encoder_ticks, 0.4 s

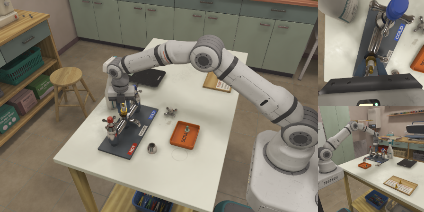R joints 1 53 64 0 63 -114, 750 -15 119, 0 0 -100, -92 -38 0, 30. Torso joints 580. Base. Camera 279 728 900, 28 -70 -66, -93 -36 -1
2062,2655,2775,2047,2761,754,30,580,0,0,2048

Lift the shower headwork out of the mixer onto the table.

2062,2650,2780,2045,2756,258,21,580,0,0,2048
